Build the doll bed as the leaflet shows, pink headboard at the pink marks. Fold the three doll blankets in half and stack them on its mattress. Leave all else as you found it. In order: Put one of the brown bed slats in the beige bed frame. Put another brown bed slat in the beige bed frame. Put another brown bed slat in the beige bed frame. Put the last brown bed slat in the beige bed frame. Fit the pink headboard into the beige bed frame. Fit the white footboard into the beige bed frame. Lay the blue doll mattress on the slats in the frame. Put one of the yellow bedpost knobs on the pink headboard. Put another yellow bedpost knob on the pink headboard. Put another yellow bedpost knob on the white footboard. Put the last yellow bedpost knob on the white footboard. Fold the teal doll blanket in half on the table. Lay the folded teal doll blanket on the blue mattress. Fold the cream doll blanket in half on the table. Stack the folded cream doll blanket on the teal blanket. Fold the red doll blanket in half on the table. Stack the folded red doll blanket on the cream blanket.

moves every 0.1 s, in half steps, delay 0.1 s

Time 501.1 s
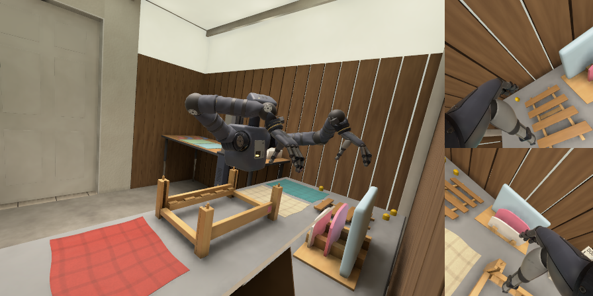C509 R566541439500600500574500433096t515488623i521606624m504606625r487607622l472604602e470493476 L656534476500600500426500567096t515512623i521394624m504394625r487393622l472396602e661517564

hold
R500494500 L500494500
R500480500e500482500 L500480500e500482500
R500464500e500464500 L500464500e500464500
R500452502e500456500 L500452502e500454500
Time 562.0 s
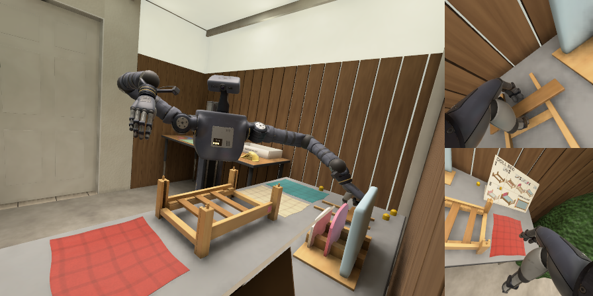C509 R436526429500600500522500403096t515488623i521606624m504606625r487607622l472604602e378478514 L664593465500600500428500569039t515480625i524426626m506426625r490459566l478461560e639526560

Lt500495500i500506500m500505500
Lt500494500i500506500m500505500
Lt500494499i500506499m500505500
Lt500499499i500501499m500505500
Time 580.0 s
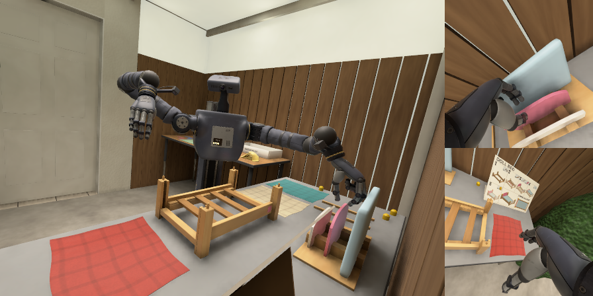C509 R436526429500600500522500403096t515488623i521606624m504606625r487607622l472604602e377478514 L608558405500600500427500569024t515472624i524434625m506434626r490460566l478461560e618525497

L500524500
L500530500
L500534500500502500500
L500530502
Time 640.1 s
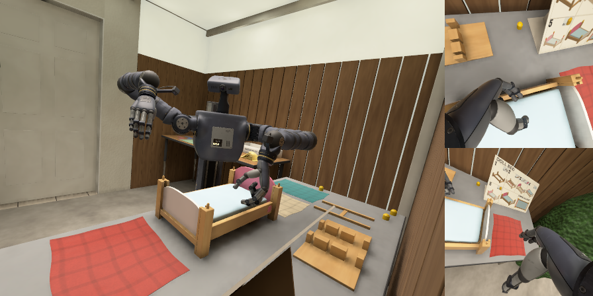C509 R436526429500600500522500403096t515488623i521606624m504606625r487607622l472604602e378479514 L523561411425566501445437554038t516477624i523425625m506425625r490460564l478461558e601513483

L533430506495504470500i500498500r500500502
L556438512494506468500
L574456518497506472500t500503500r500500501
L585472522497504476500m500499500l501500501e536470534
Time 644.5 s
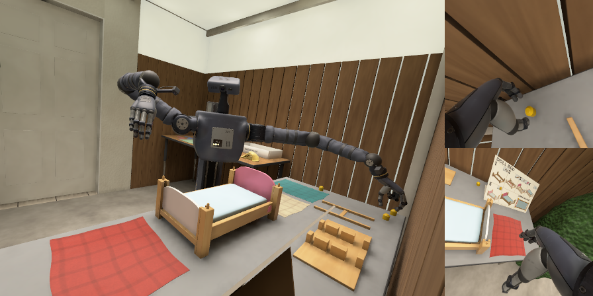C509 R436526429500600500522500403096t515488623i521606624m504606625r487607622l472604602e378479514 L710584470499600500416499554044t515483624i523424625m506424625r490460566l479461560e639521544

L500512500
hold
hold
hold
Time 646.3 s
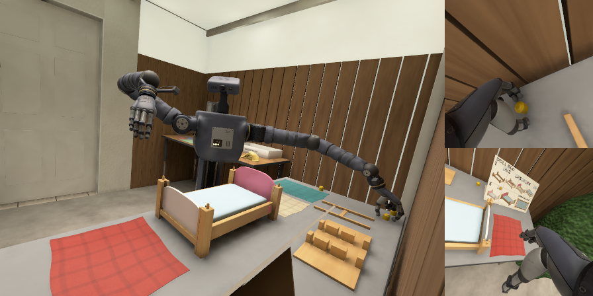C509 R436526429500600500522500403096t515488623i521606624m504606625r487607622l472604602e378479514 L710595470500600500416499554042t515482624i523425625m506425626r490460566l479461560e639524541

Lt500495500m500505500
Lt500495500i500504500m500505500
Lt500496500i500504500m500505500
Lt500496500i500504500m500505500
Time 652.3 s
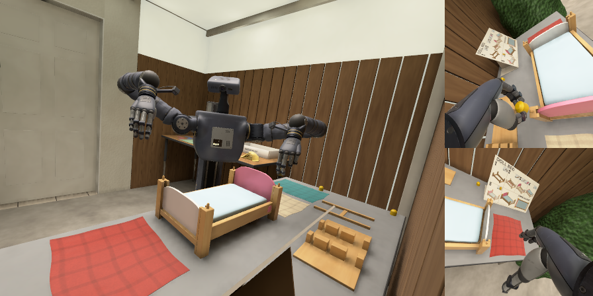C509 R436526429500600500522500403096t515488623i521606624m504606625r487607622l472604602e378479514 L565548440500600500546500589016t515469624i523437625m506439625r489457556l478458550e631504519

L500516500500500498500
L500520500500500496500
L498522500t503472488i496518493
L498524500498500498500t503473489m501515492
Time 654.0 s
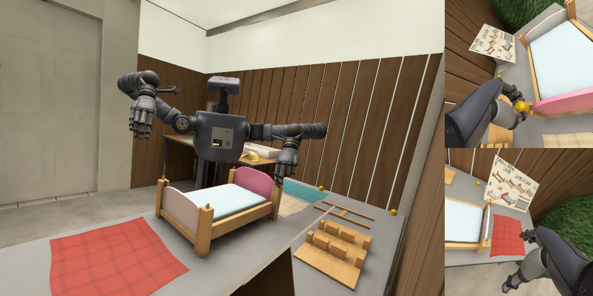C509 R436526429500600500522500403096t515488623i521606624m504606625r487607622l472604602e378479514 L565559439503600499546499589015t516469624i524437625m506440625r489457556l478458550e631507518

L500508500
L500508500
L500508500
Lt502468486i496520492m500516492
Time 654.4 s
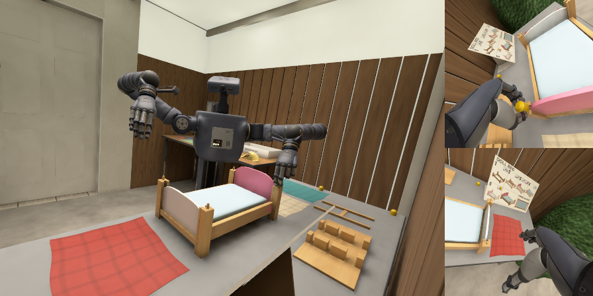C509 R436526429500600500522500403096t515488623i521606624m504606625r487607622l472604602e378479514 L564560439503600498546500589016t516469624i524437625m506440625r489457556l478458550e631507518

L500508500t502464484i496522491m500517491
Lt503461481i496524490m499519490
Lt503460480m498518490
Li496522490m497517491
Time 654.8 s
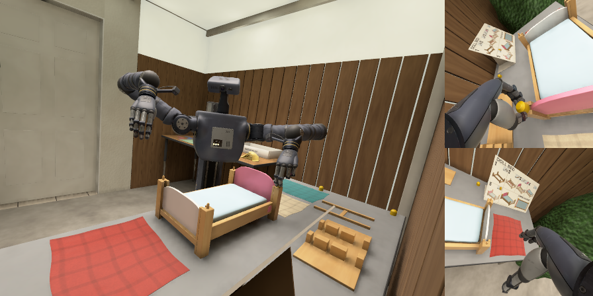C509 R436526429500600500522500403096t515488623i521606624m504606625r487607622l472604602e378479514 L565560439503600498546500589015t513469624i525439625m508440625r489457556l478458550e631507518

L498508502t507460480i495522490m497518491
hold
L500506502t510461481m499519490
L498502500t513464482i489523488m502516490
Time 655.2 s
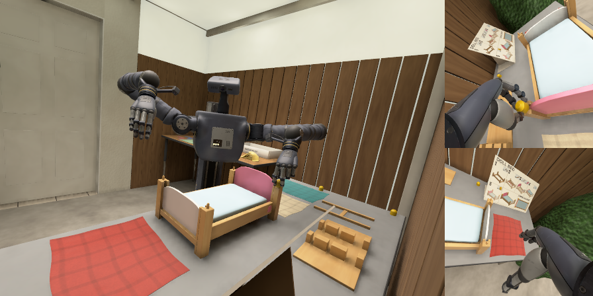C509 R436526429500600500522500403096t515488623i521606624m504606625r487607622l472604602e378479514 L565560440503600498546500589007t509465622i532442624m502445623r489457556l478458550e631507518

L496498500i488524487m503516490
L494496499t515468483i488526486m502511493
L492494501t515469484m501506497
Lt516467483i495528488m501504498
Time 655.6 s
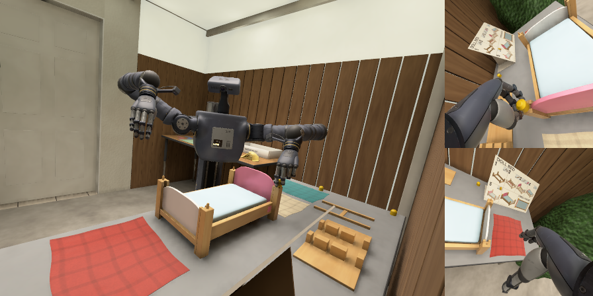C509 R436526429500600500522500403096t515488623i521606624m504606625r487607622l472604602e378479514 L565560439503600499546499589004t510463622i525435626m504453619r489457556l478458550e631507518

hold
Li496530486
Lt508466482i501530487m500499500
hold
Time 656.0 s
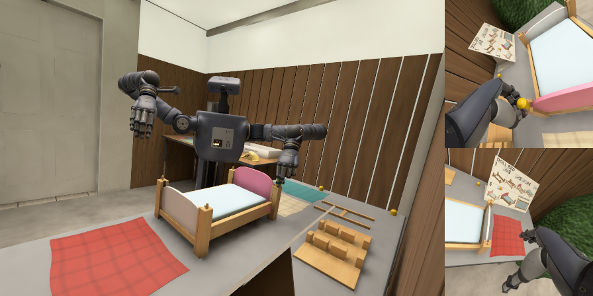C509 R436526429500600500522500403096t515488623i521606624m504606625r487607622l472604602e378479514 L565559440504600499546499589006t518465623i521433626m505456617r489457556l478458550e631507519

Lt504474489i499523491
Lt502491497i499508498m500501500
L494498499t501501500i499500500m500500499
Lt502502500i499498500m500498500
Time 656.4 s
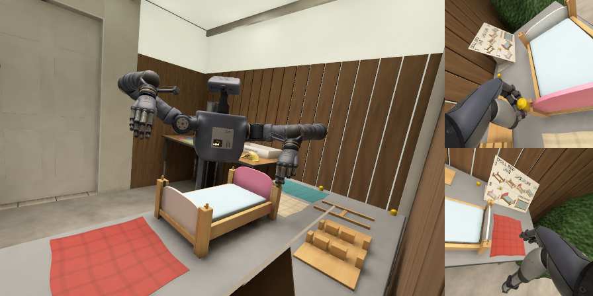C509 R436526429500600500522500403096t515488623i521606624m504606625r487607622l472604602e378479514 L565559439504600499546499589008t517467624i521432626m505456617r489457556l478458550e631507518

Lt502502500i499497500m500496501
Lt502503500i499496500m500494502
Lt499512500i501490499m501477506r500502504l501502503
Lt498516500i503490499m502467507r500501504l501503504
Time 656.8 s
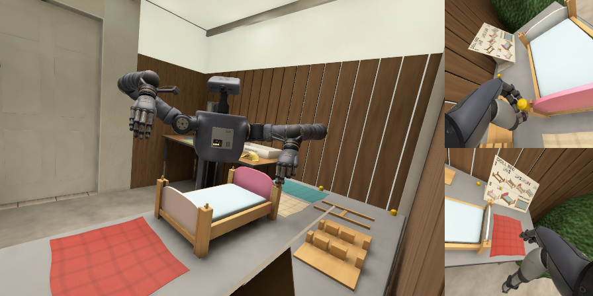C509 R436526429500600500522500403096t515488623i521606624m504606625r487607622l472604602e378479514 L565559439503600499546499589020t518472624i520427626m505450618r490458556l478458551e631507518

Lt497511500i503495499m502466506r500502507l500501504
Li502501500m501482503r500500504l500501502
Li501503500m500498501r500500503l500500502
Lm499505501r500500502
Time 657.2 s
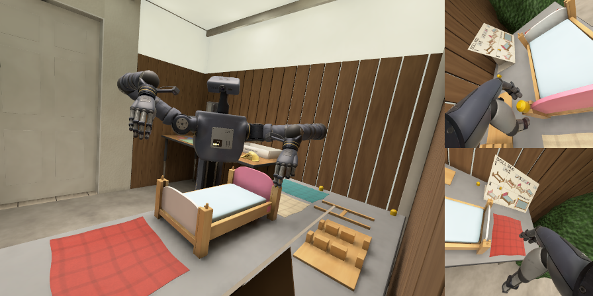C509 R435526429500600500522500403096t515488623i521606624m504606625r487607622l472604602e378479514 L565559439503600499546499589048t515483624i523423625m507418625r490459563l478460555e631507518

Lr500500502l501500502
Lr500500502
Lm500501500l501500502
L500498500r500501501
L500486500l500500502
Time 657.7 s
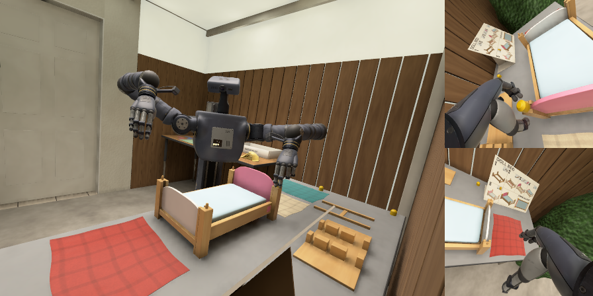C509 R436526429500600500522500403096t515488623i521606624m504606625r487607622l472604602e378479514 L565559439503600499546499589045t515483624i523423625m506423625r490459565l479460558e631507518

L498468500r500501501
L498448500
L502434504500498500500
L522434520500490500500e507476529
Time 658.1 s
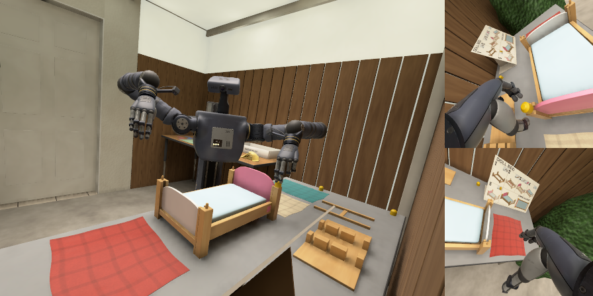C509 R436526429500600500522500403096t515488623i521606624m504606625r487607622l472604602e378479514 L564551440503600499546500589045t515483624i523423625m506423625r490460566l478461559e631504519

L547446539500480502500e519484556
L566470553500472502500
L575494560500468502500
L577506560500466502500
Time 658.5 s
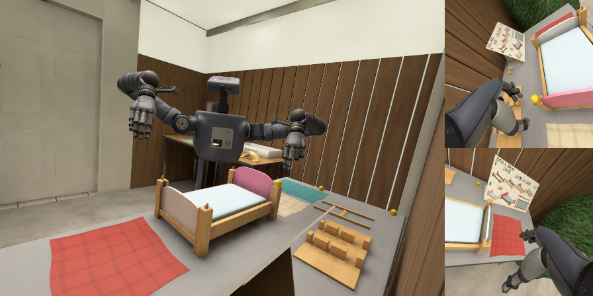C509 R436526429500600500522500403096t515488623i521606624m504606625r487607622l472604602e378479514 L575541449503600499531500595045t515483624i523423625m506423625r490460566l478461559e636504534

L577508560502466500500
L577508560502468500500
L577506560500468500500
L580508561500466500500
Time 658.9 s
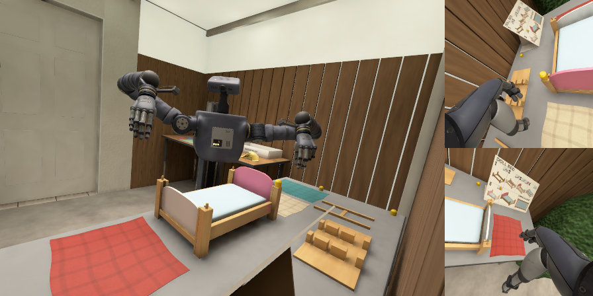C509 R436526429500600500522500403096t515488623i521606624m504606625r487607622l472604602e378479514 L592543462502600499506500600045t515483624i523423625m506423625r490460566l478461559e639513553

L578510562502466502500
L576510562502468502500
L574512562500468500500
L572514564500468500500
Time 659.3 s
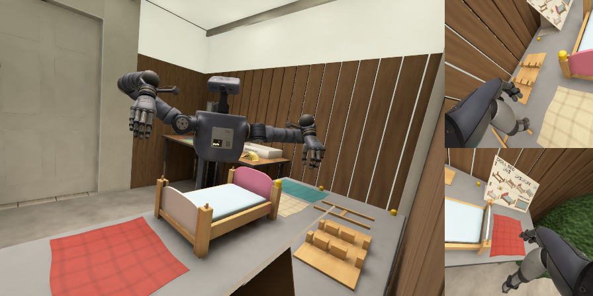C509 R436526429500600500522500403096t515488623i521606624m504606625r487607622l472604602e378479514 L609545475500600500480500598045t515483624i523423625m506423625r490460566l478461559e638522571

L572516566502468500500e478550569
L570520568502468500500e473554563
L568520567500470500500
L566522569502470500500
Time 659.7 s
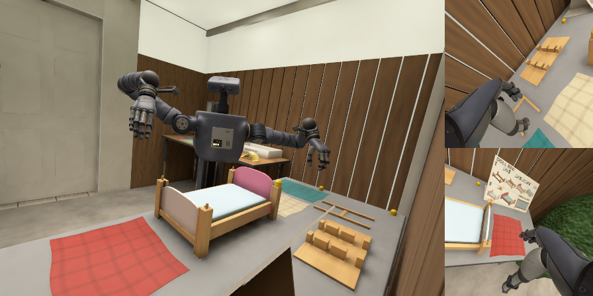C509 R436526429500600500522500403096t515488623i521606624m504606625r487607622l472604602e378479514 L625549490500600500457500590045t515483624i523423625m506423625r490460566l478461559e631533587

L565524571502468500500
L563526571500468500500e456538557
L561528572500470500500e454538554
L559530572502472500500e455534547
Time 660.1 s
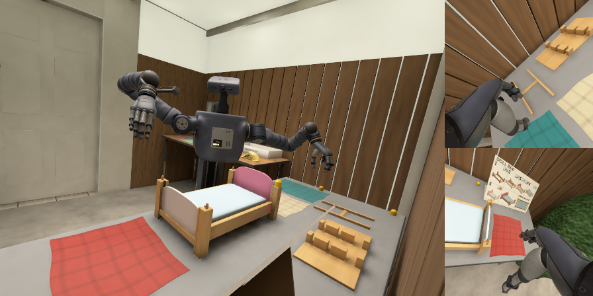C509 R436526429500600500522500403096t515488623i521606624m504606625r487607622l472604602e378479514 L639554506499600499437500578045t515483624i523423625m506423625r490460566l478461559e622542599

L559530574502472500500e453530548
L557532574500470498500e451528544
L555534574500470498500e452522540
L555534574502472500500e457518533
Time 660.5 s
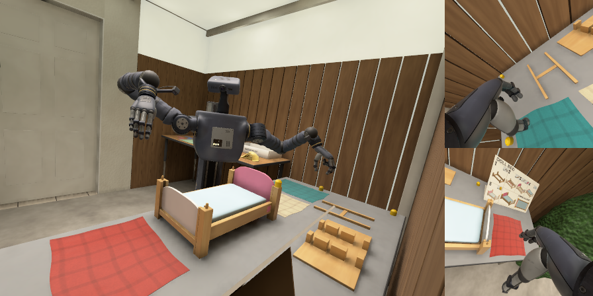C509 R436526429500600500522500403096t515488623i521606624m504606625r487607622l472604602e378479514 L651561522500600499422500562045t515483624i523423625m506423625r490460566l478461559e611548609

L555532574502472500500e461516527
L555534574500470500500e463514524
L555536574500470500500e466514520
L552542570502474498500e470514516
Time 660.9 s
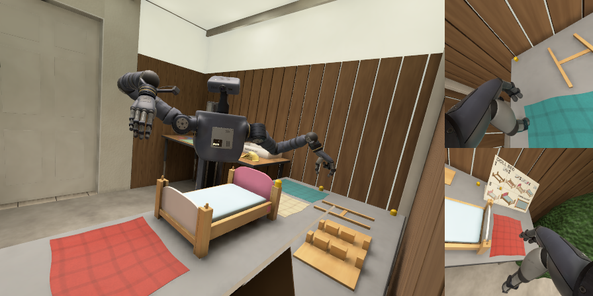C509 R436526429500600500522500403096t515488623i521606624m504606625r487607622l472604602e378479514 L663569538499600500410499543045t515483624i523423625m506423625r490460566l478461559e603551614

L547550561500478498500e471514513
L533556543500486500500e475516509
L517556522500494500500e480518504
L507546509e486514502
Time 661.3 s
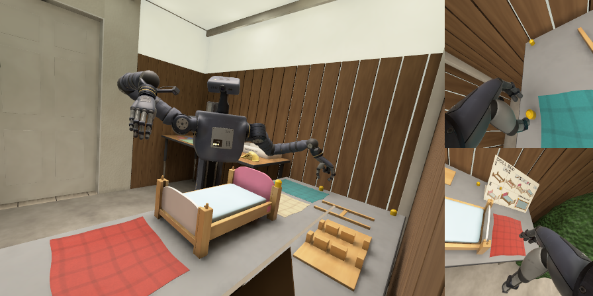C509 R436526429500600500522500403096t515488623i521606624m504606625r487607622l472604602e378479514 L672580550499600500405499531045t515483624i523423625m506423625r490460566l478461559e598554616

L502530504
L500514502
L500504500
hold
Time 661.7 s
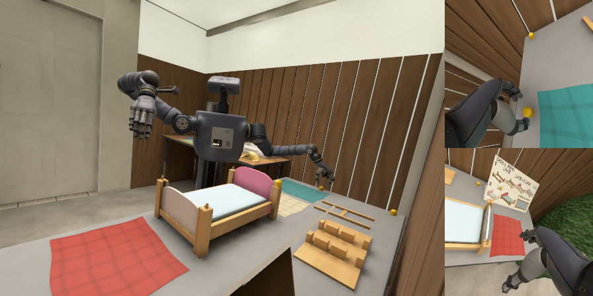C509 R436526429500600500522500403096t515488623i521606624m504606625r487607622l472604602e378479514 L673586551499600500405500531045t515483624i523423625m506423625r490460566l478461559e597556616

hold
L498504500
L496512502e497488508
L496522502e496476515
L496526502e496474515
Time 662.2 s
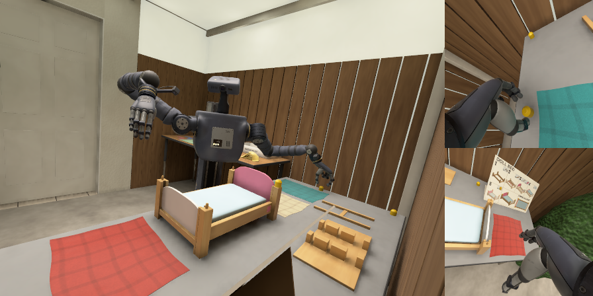C509 R436526429500600500522500403096t515488623i521606624m504606625r487607622l472604602e378479514 L672588551499600500405500531045t515483624i523423625m506423625r490460566l478461559e596553618

L498526502e497478512
L498526500e499482508
L500520500e501484506
L500512500e502486504
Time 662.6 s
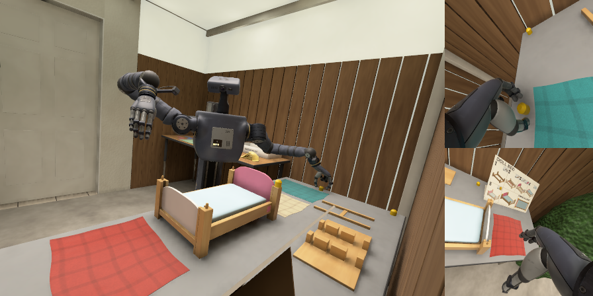C509 R436526429500600500522500403096t515488623i521606624m504606625r487607622l472604602e378479514 L672593551499600500405500531045t515483624i523423625m506423625r490460566l478461559e596549620

L500506500e502492502
hold
hold
hold
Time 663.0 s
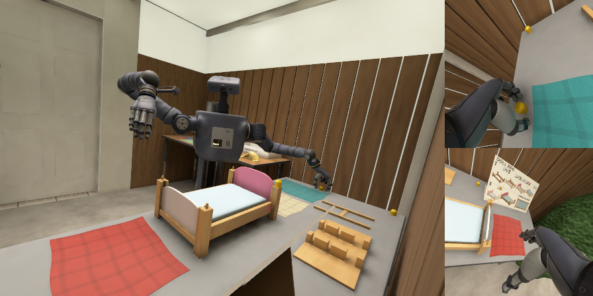C509 R436526429500600500522500403096t515488623i521606624m504606625r487607622l472604602e378479514 L672594551500600500405500531045t515483624i523423625m506423625r490460566l478461559e596548620

Lt500496500i500504500m500505500
hold
Lt500496500i500504500m500505500
Lt500497500i500504500m500505500
Lt500497500i501504500m500505500
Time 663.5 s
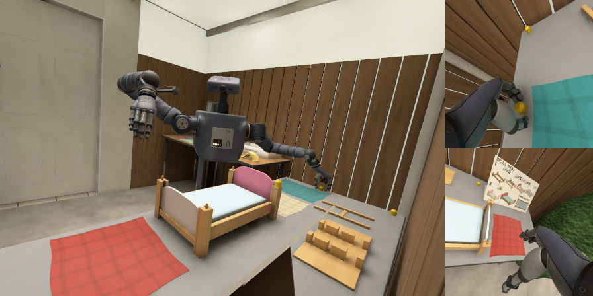C509 R436526429500600500522500403096t515488623i521606624m504606625r487607622l472604602e378479514 L672594551500600500405500531035t515479624i523428625m506430625r490460566l478461559e596548620

Lt500497500i501504500m500505500
Lt500497500i500504500m500505500
Lt500497500i500504500m500505500
Lt500497500i500505500m500505500
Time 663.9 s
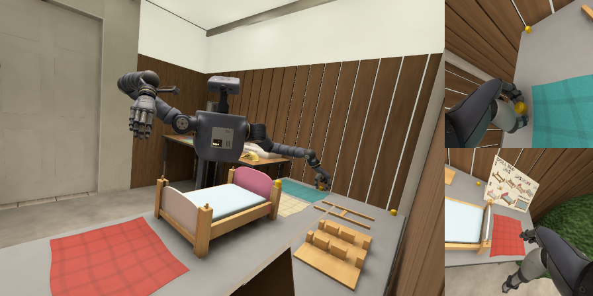C509 R436526429500600500522500403096t515488623i521606624m504606625r487607622l472604602e378479514 L672594551500600500405500531026t515476624i524434625m506436625r490460566l478461559e596548620

Lt500497500i500505500m500505500
Lt499496500i500505500m500505500
Lt499501500i500505500m500500499
Li500505500m500499499
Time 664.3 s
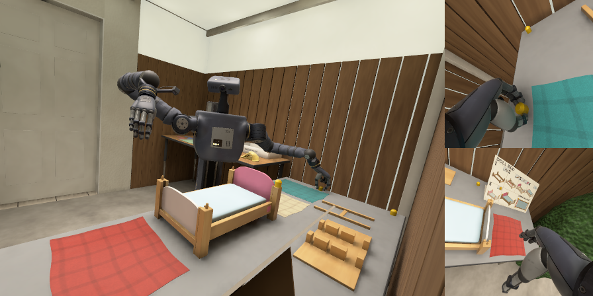C509 R436526429500600500522500403096t515488623i521606624m504606625r487607622l472604602e378479514 L672594551500600500405500531021t515475624i524439625m506439626r490460566l478461559e596548620

Lt500501500i500505500
Lt500494499i499501499m500503499
Lt501488498i499502498m500506498r500500497l501500498
Lt501490499i499501499m500505499
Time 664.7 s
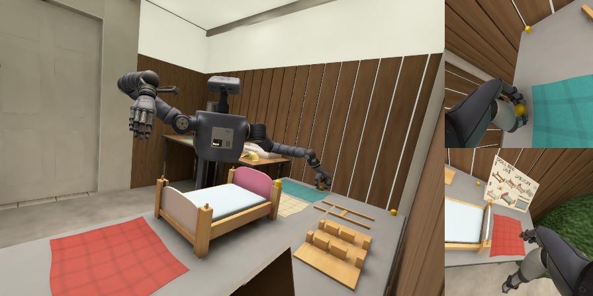C509 R436526429500600500522500403096t515488623i521606624m504606625r487607622l472604602e378479514 L672594551500600500405500531018t515474624i523442625m506439625r490460566l478461559e596548620

Lt500491498i499503499m500506498r500500497l501500497
Lt500490498i499505499m499507498r500500497
Lt500489497i499505498r500500497l501500498
Lr500500497l500500498
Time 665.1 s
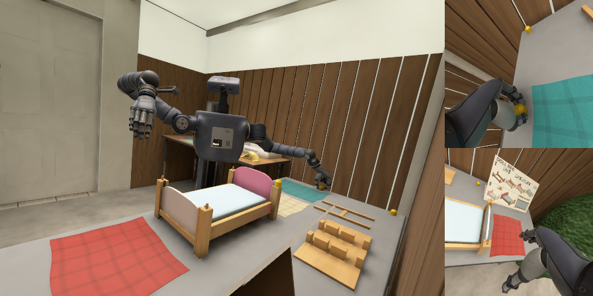C509 R436526429500600500522500403096t515488623i521606624m504606625r487607622l472604602e378479514 L672594551500600500405500531017t515473624i523443625m506439625r490460562l479460556e596548620

Lt500488497m500507497r500500497l500500498
Lm500508497l500500498
L500492502r500499497l500499498e502488504
L500478500t500487497l500499498e509466507
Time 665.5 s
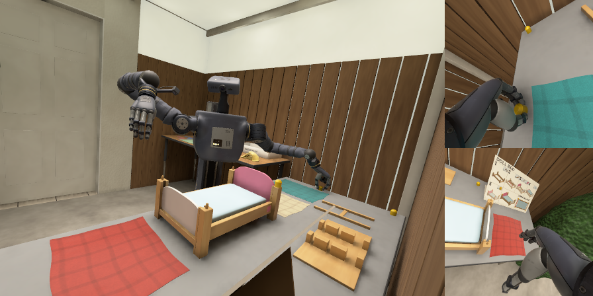C509 R436526429500600500522500403096t515488623i521606624m504606625r487607622l472604602e378479514 L672594551499600500405500531017t515473624i523443624m506440625r490460559l479460553e596547620

L498460498m500508496e511458507
L495442494t500487496r500499499l500499499
L488430485500504500500t499486496l500499499
L474426471500512500500i499505499r500499499
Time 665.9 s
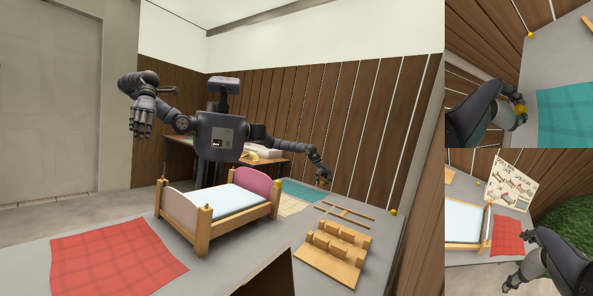C509 R436526429500600500522500403096t515488623i521606624m504606625r487607622l472604602e378479514 L671582550500600500405500532017t515472624i523443624m506440625r490459557l478459551e598539622

L461434454500520500500t500485496m500509496r500499499e513486494
L451446441500526500500i499506498m499510496r500498499
L448456435500530500500
L446460434500532500500
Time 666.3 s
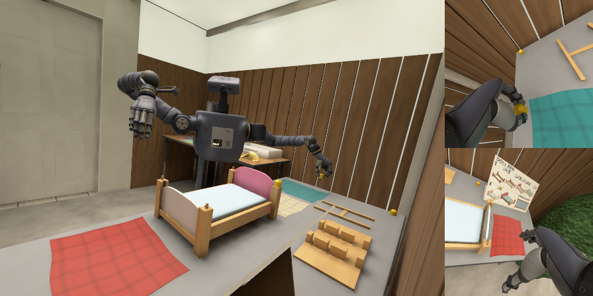C509 R436526429500600500522500403096t515488623i521606624m504606625r487607622l472604602e378479514 L661570538500600500412500548016t515472624i523443625m506440625r490457556l478458551e602535620

L444462432500532502500e532492480
L442462432500530502500e537494474
L444462432500530500500e539492471
L444462434500532500500e542490465
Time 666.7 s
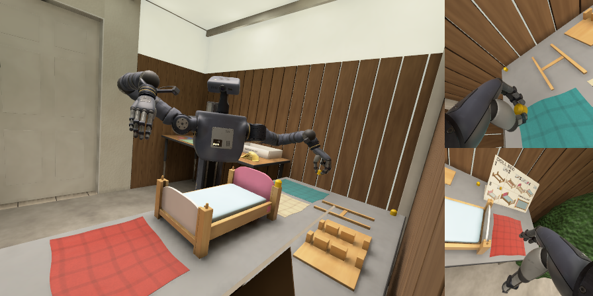C509 R436526429500600500522500403096t515488623i521606624m504606625r487607622l472604602e378479514 L648561523500600500426500567016t515472624i523443625m505440625r490457556l478458551e610533615

L444462434500532502500e546490461
L444460432498532502500
L446460432498530500500
L444462434500530500500t500484495i500504498
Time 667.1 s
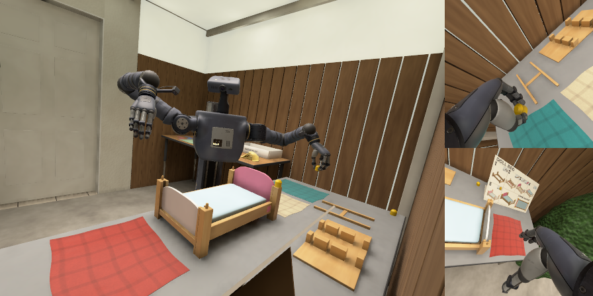C509 R436526429500600500522500403096t515488623i521606624m504606625r487607622l472604602e378479514 L636552508500600500444500583016t515472624i523443625m505440625r490457556l478458551e620530605

L442464436500532500500
L438464437500534502500e547488432
L435466443500534502500
L434470449500532500500
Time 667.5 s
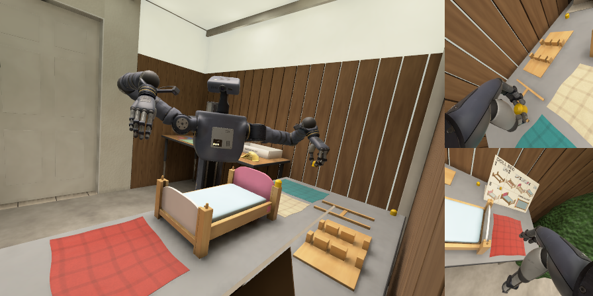C509 R436526429500600500522500403096t515488623i521606624m504606625r487607622l472604602e378479514 L623545495500600501467499594016t515472624i524443624m505439625r490457556l478458551e630527591

L432476455498532500500t499485496i499504499m500511495
L429480464498534500500
L426484470500534502500
L425486476500534502500
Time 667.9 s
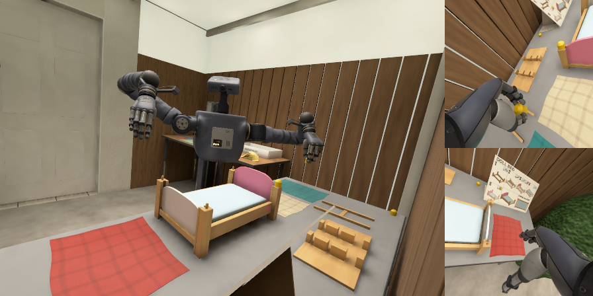C509 R436526429500600500522500403096t515488623i521606624m504606625r487607622l472604602e378479514 L607540487500600500491500600016t514472624i524443624m506439625r490457556l478458551e635522579

L425490480500534500500
L424494487500534500500
L420496491500534500500
L419500497500534502500
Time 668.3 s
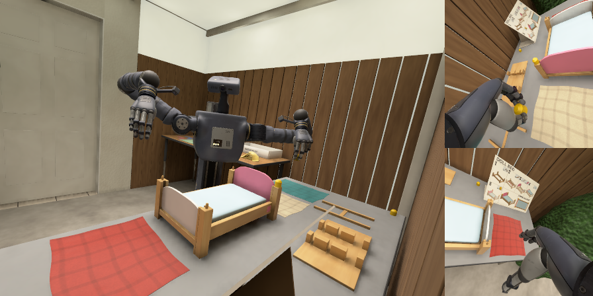C509 R436526429500600500522500403096t515488623i521606624m504606625r487607622l472604602e378479514 L590538483501600500517499598016t514472624i524443624m506439625r490457556l478458551e638519568

L418502501500534502500
L418502501498534500500
L418502501500534500500e504478445
L418504501500532502500
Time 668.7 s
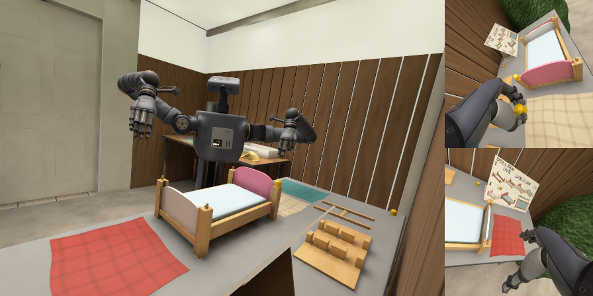C509 R436526429500600500522500403096t515488623i521606624m504606625r487607622l472604602e378479514 L572539483501600500542499591016t514472624i524443624m506439625r490457556l478458551e639515556

L418502503500532502500
L418504503500534500500
L418504503500534500500
L418504503500534502500
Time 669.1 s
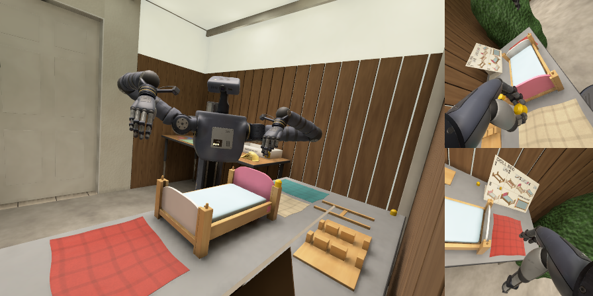C509 R436526429500600500522500403096t515488623i521606624m504606625r487607622l472604602e378479514 L554540484501600500564499577016t514472624i524443624m506439625r490457556l478458551e638510539

L418502501500534502500
L418502501500534500500
L418504501500534500500e464478412
L416506502500532502500i499503499m500512494e458480414
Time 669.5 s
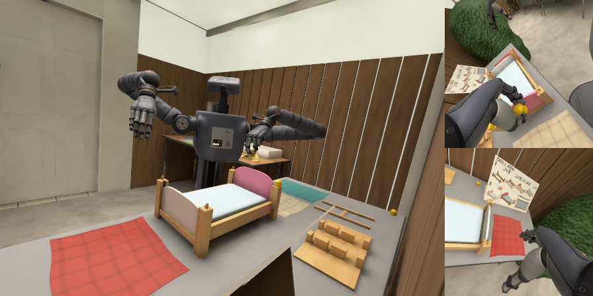C509 R436526429500600500522500403096t515488623i521606624m504606625r487607622l472604602e378479514 L536540484501600500581499558016t514472624i524443624m506439625r490457556l478458551e631506520

L424516503500526502500e457488422
L440530501500516502500
L458532501498508502500
L476526501
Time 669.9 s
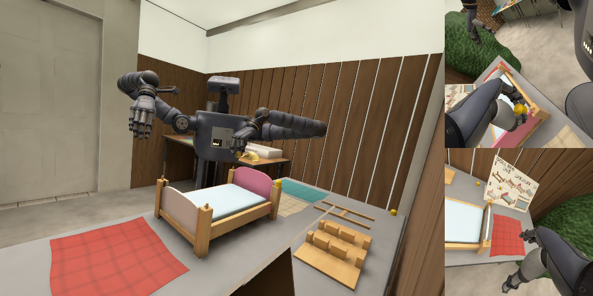C509 R435526429500600500522500403096t515488623i521606624m504606625r487607622l472604602e378479514 L522546485501600500589499546016t514472624i523443624m506440625r490457556l478458551e623505505

L488516501500500500500
L496506500
hold
hold
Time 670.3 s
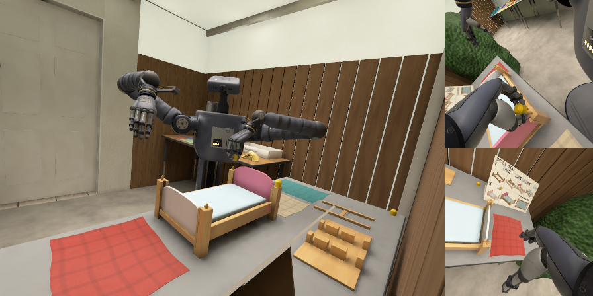C509 R436526429500600500522500403096t515488623i521606624m504606625r487607622l472604602e378479514 L520548485501600500589499546016t514472624i523443624m506440625r490457556l478458551e622505503

hold
L500504500
L500508500
L498512500
L498516502
